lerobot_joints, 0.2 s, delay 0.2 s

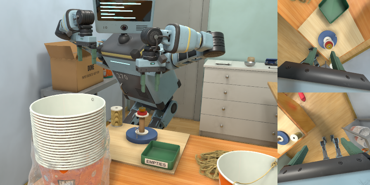R joints 153 8 -84 87 118 -101 84, 431 29 294, 0 0 -100, 0 -100 0, 110. L joints 24 111 24 109 114 -95 -94, 417 447 224, 0 0 -100, 86 -50 0, 46. Torso joints 295. Base. Camera 1157 1096 485, -69 -67 -27, -70 72 2
{"right_j1.pos": 152.6, "right_j2.pos": 7.5, "right_j3.pos": -83.5, "right_j4.pos": 87.3, "right_j5.pos": 118.2, "right_j6.pos": -100.6, "right_j7.pos": 84.1, "right_grip.pos": 100, "left_j1.pos": 24.2, "left_j2.pos": 110.8, "left_j3.pos": 24.0, "left_j4.pos": 109.3, "left_j5.pos": 113.7, "left_j6.pos": -95.0, "left_j7.pos": -93.7, "left_grip.pos": 42, "t1.pos": 295.1, "forward.pos": 0.0, "left.pos": 0.0, "turn_left.pos": 0.0}

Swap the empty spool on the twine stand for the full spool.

{"right_j1.pos": 152.6, "right_j2.pos": 7.5, "right_j3.pos": -83.5, "right_j4.pos": 87.3, "right_j5.pos": 118.2, "right_j6.pos": -100.6, "right_j7.pos": 84.1, "right_grip.pos": 100, "left_j1.pos": 15.8, "left_j2.pos": 110.7, "left_j3.pos": 28.6, "left_j4.pos": 110.3, "left_j5.pos": 111.7, "left_j6.pos": -90.8, "left_j7.pos": -131.8, "left_grip.pos": 42, "t1.pos": 295.1, "forward.pos": -0.2, "left.pos": -0.2, "turn_left.pos": 0.0}
